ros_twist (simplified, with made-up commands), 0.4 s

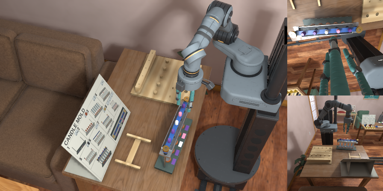R 300 311 306, 0 3 -100, 52 -85 -3, 50. Base. Camera 241 1234 1498, 16 -60 -78, -97 -25 -1

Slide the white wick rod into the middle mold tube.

finished: true
